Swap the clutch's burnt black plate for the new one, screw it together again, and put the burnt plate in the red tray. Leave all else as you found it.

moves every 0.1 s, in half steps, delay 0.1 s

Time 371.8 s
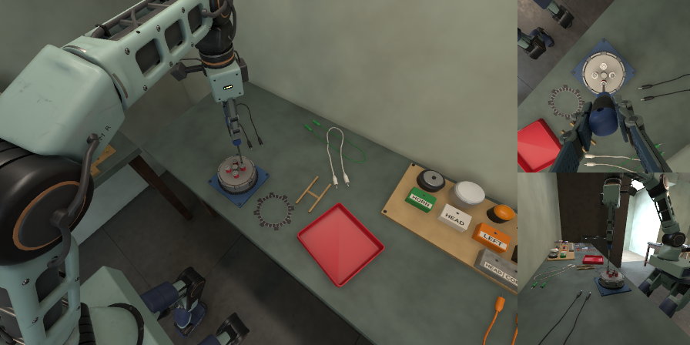C557 R475605354498600500467500594031e444536273

hold
hold
hold
R500506500500548500500
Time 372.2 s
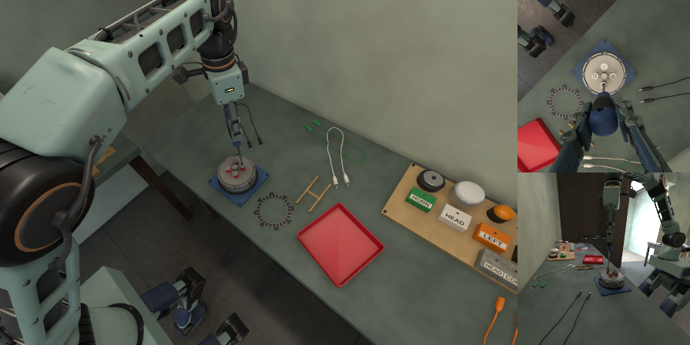C557 R475607354498600500464500593031e444536273

R500506500500596500500
R500508500499616498500
R500508500497618499500
R500508500500616500500
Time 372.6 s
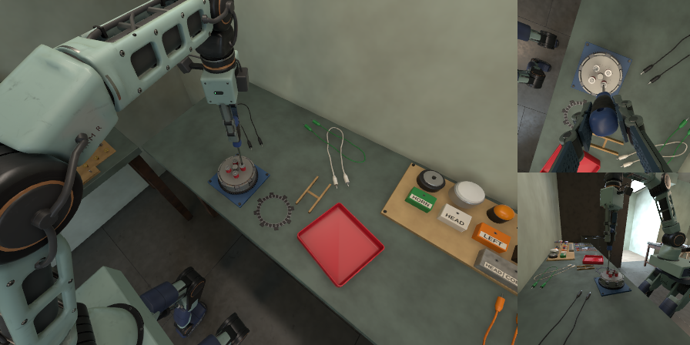C557 R475607353498600501519500598031e441534273

R500508500500620500500
R498508501500618500500
R498508501498618501500
R498508501498618501500
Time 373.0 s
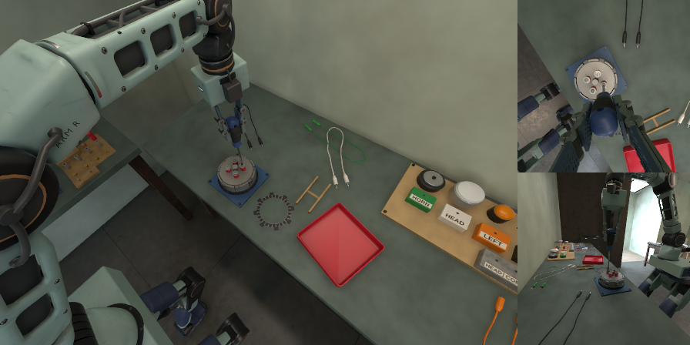C557 R475607353499600502587500549031e437532274

R498508501500618500500
R498508501500618500500
R498508501500616500500
R498508501498616501500
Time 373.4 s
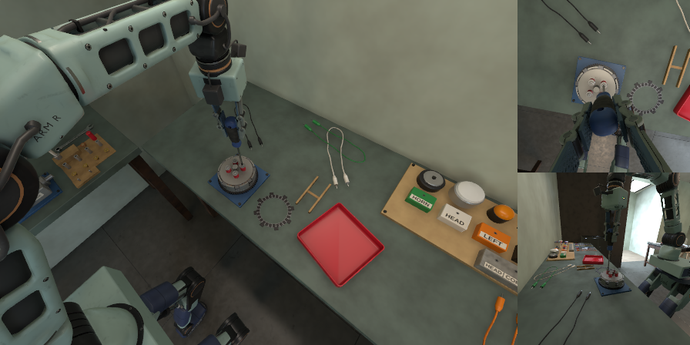C557 R475607353501600502594500465031e432531275

R497508502498618501500
R497508502500618500500
R498508504500618500500
R499508503500616500500
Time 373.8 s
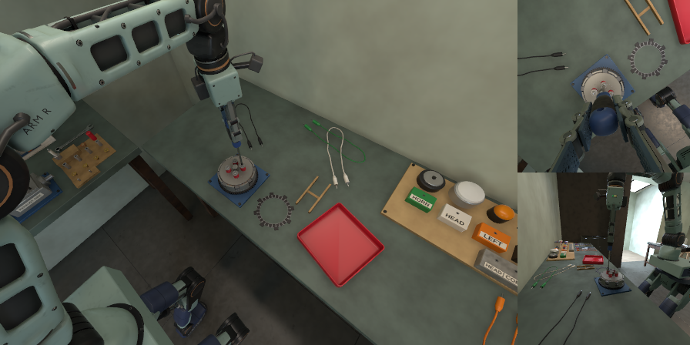C557 R474607353502600501534500406031e429531277

R499508503501616502500e497504509
R499508503500616500500
R499508503500618500500
R501508504500616500500
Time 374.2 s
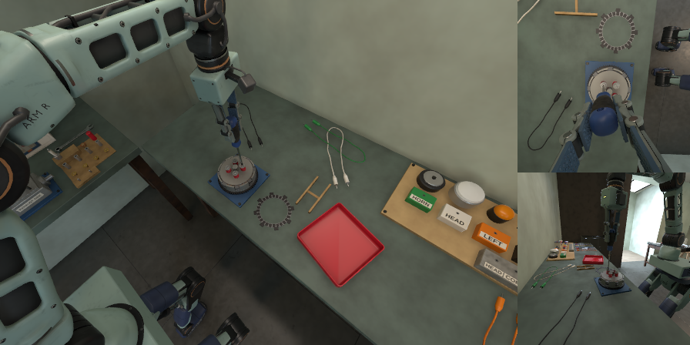C557 R474607353502600499451500413031e428532280

R499506503500610500500
R499500503502570499500
R498492501502516499500
R498490501503456501500
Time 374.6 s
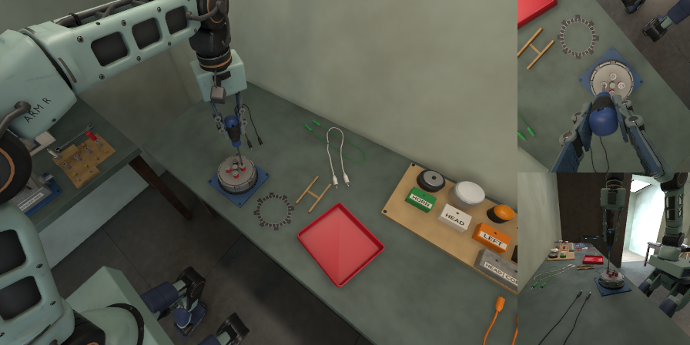C557 R474607354501600498406500466031e426533282

R500494500501408502500
R501498497500386500500
R499498498500382500500
R501498497500382500500
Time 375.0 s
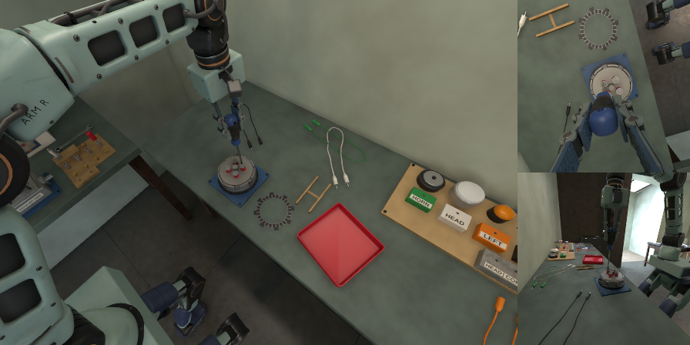C557 R474606354502600499438500421031e427532280

R501500497501380502500
R502500499501380502500
R502498499500382500500
R502500499500380500500
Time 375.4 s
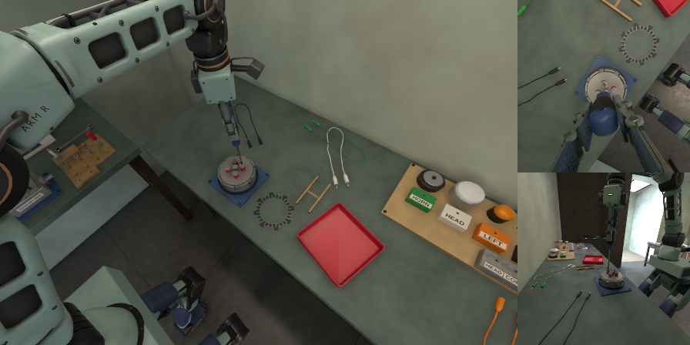C557 R474606353502600501522501403031e429532277

R501500497500382500500
R502500499501380502500
R502498499501380502500
R503500501500380500500
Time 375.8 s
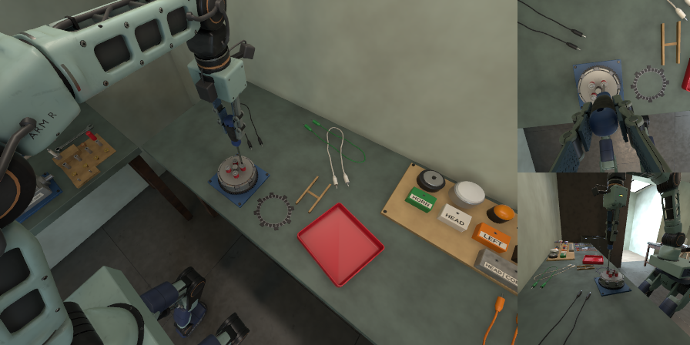C557 R475606353501600502590500456031e432532275

R501500502502382499500
R501498502502380499500
R503498501500384500500
R503500501500380500500
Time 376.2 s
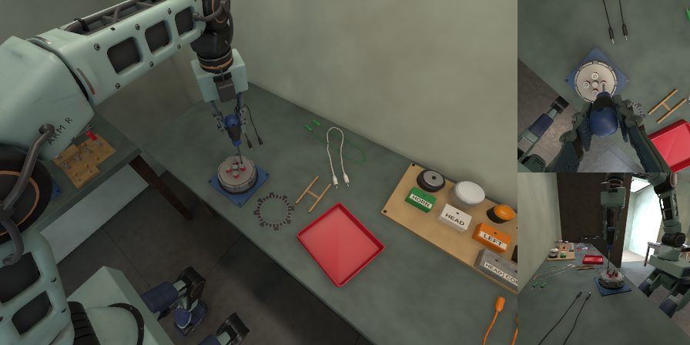C557 R475606353499600502594500533031e436532274

R501500502501380502500
R500498500501380502500
R498498501500384500500e527510496
R499500503502400499500
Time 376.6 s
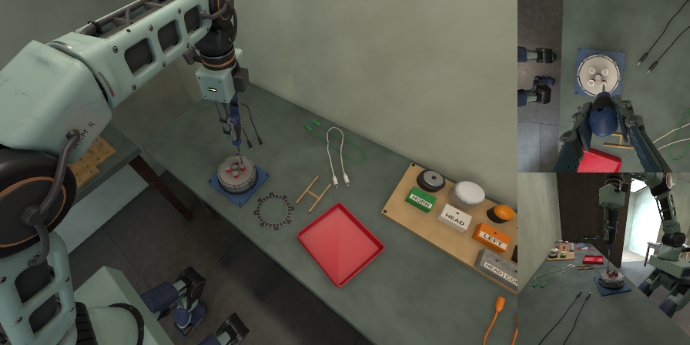C557 R475605354498600501522500598031e441534274

R501502502503420501500
R500510500501456502500
R500516500500486500500
R498512501
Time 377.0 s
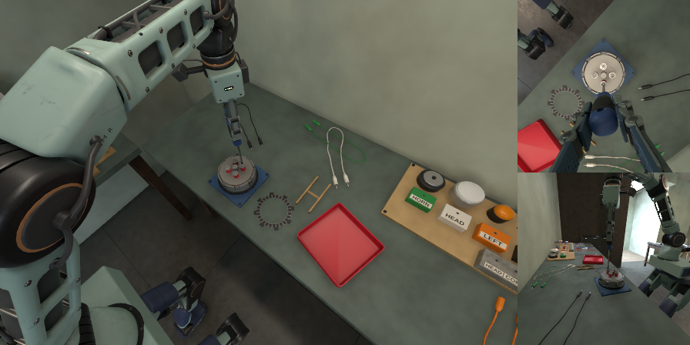C557 R475606354498600500465499594031e445536273

hold
hold
R500506500500548500500
R502508499500596500500
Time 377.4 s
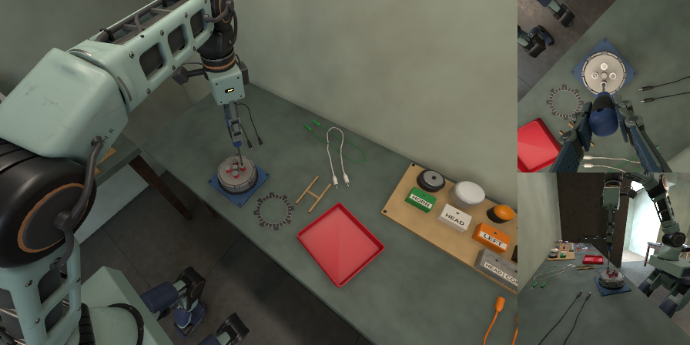C557 R475607354498600500464500593031e445536273

R500508500500614500500
R500508500498616501500
R498508501498618501500
R498508501500616500500
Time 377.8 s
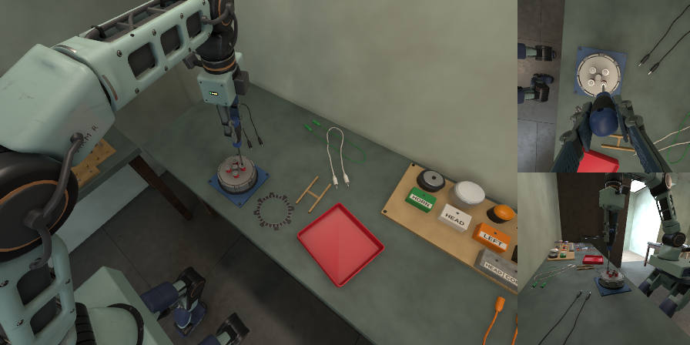C557 R475607353498600501540500592031e441534273

R498508501499616498500
R498508501500618500500
R498508501500618500500
R498508501500616500500
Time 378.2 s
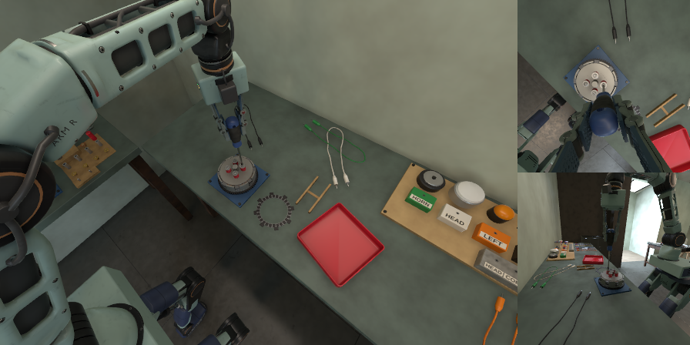C557 R475607353500600502596500529031e436532274

R498508501498618501500
R498508501498618501500
R498508501500618500500
R497508502500616500500
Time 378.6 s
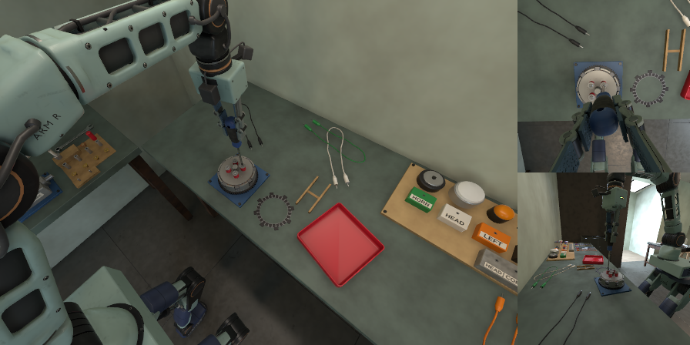C557 R475607353501600502584500446031e432532276

R498508504500616500500
R498508504500618500500
R499508503500618500500
R499508503501620502500
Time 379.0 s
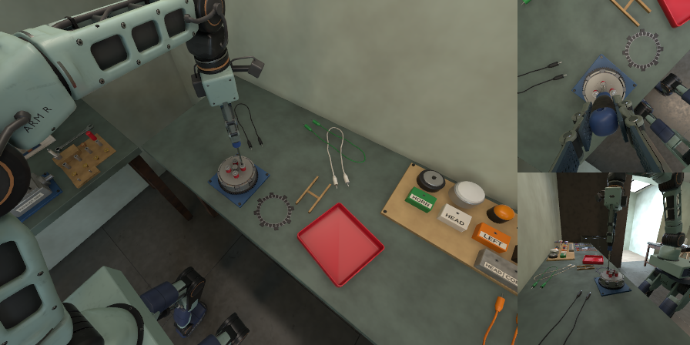C557 R474607353502600500515499401031e429532278

R499508503500618500500
R499508506500616500500
R501508504502616499500
R501506502502608499500
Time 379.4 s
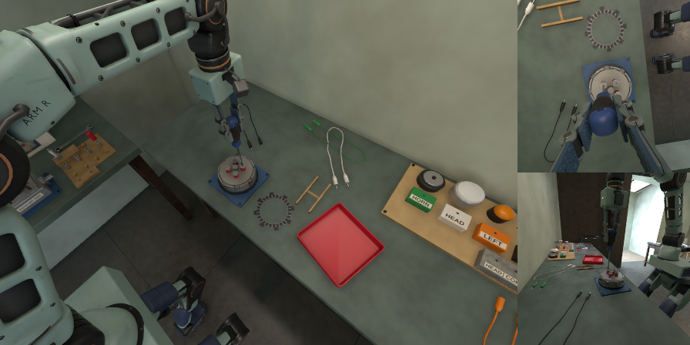C557 R474607354501600498433499426031e427533282

R501500502502572499500
R499492503500518500500
R498490501500456500500
R499494498502406499500
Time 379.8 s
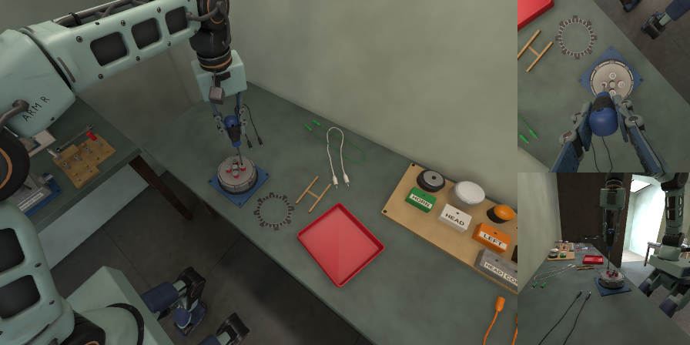C557 R475607354500600498406499467031e425533283

R501498497503386501500
R501498497501380502500
R501498497500382500500
R499498498500380500500
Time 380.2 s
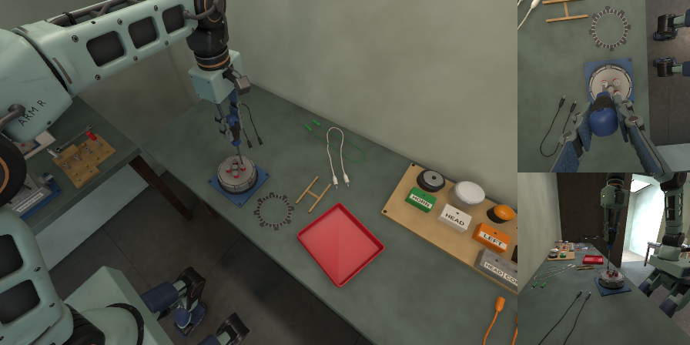C557 R474606354501600500457500410031e427532280

R499500498500382500500
R503500498500382500500
R502500499501382502500
R502500499501380502500
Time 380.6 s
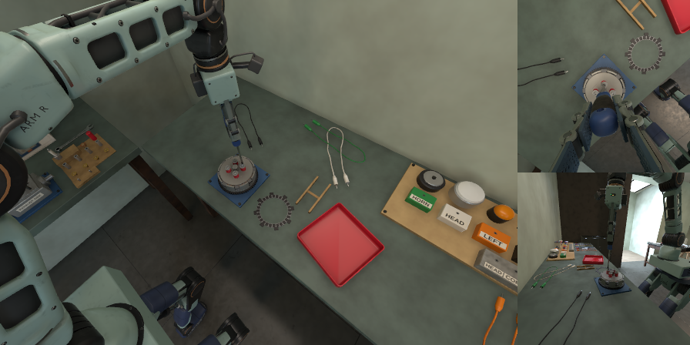C557 R474606353502600501543500410031e429531277

R502500499500382500500
R502498499500380500500
R503498501500380500500e525506490
R503500501501380502500
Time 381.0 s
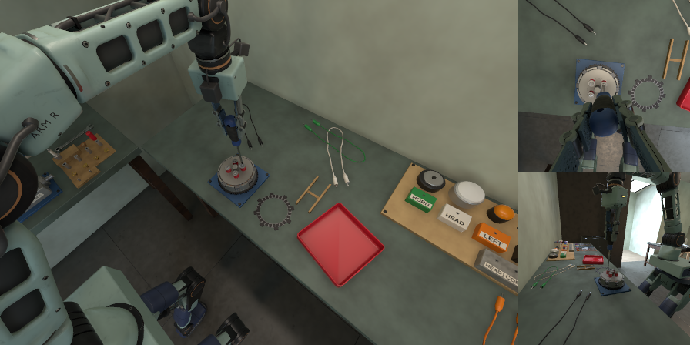C557 R475606353501600502594500466031e433532275

R503500501501380502500
R501498502502380499500
R501498502502380499500
R500500500500380500500
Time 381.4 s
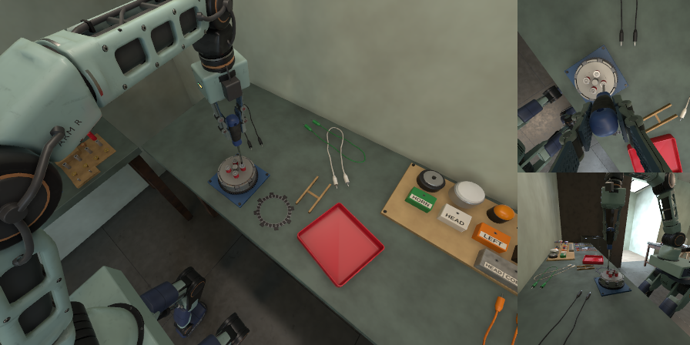C557 R475606353499600502578500562031e438533274

R501500502501380502500
R499500503501386502500
R500500500500402500500
R498500501502422499500
